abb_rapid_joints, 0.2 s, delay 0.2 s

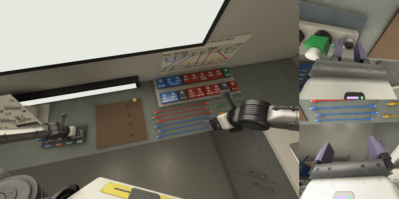R joints -46 139 18 135 84 -37 46, 370 -269 331, 7 5 -100, 52 -85 -1, 94. L joints 53 88 -122 113 43 -32 73, 173 499 71, 0 0 -100, 34 -94 0, 32. Torso joints 612. Base. Head 12 69. Camera 215 12 836, 36 8 -93, 21 -98 0
T_ROB_R: MoveAbsJ [-45.8,139.2,17.6,135.1,84.3,-36.7,45.5], vmax, fine, tool0;
T_ROB_R: g_MoveTo 94.0;
T_ROB_L: MoveAbsJ [53.2,87.7,-122.1,112.9,43.1,-31.8,72.7], vmax, fine, tool0;
T_ROB_L: g_MoveTo 31.9;
Set_torso [612.5];
Set_base [0.0,0.0,0.0];
Set_head [12.1,68.7];

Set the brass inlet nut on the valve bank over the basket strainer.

T_ROB_R: MoveAbsJ [-45.7,139.1,17.6,135.0,84.5,-36.8,45.3], vmax, fine, tool0;
T_ROB_L: MoveAbsJ [55.4,87.3,-119.2,117.0,45.6,-38.0,72.6], vmax, fine, tool0;
